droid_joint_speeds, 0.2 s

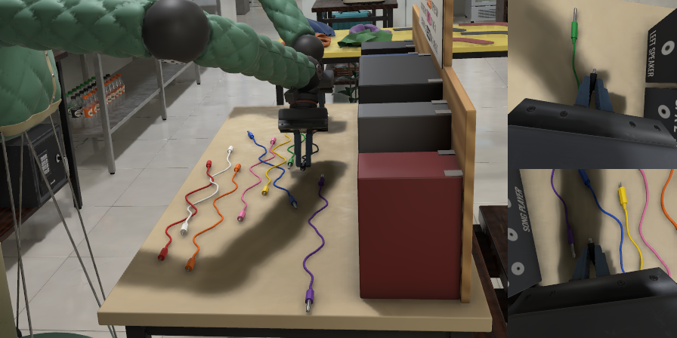R joints 88 17 -109 88 -101 98 -17, 791 -30 39, 0 -50 -87, -100 -1 0, 11. L joints -64 143 25 99 81 -61 140, 792 469 40, 7 49 -87, 99 -15 0, 11. Torso joints 685. Base. Camera 946 -1605 567, -16 93 -32, 99 15 -7

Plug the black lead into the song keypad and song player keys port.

[0.20, 0.03, 0.09, 0.29, 0.08, 0.14, -0.07, 1.00, 0.29, -0.30, 0.15, 0.38, -0.19, -0.32, -0.10, 1.00, -0.001, 0.000, 0.000, 0.00]
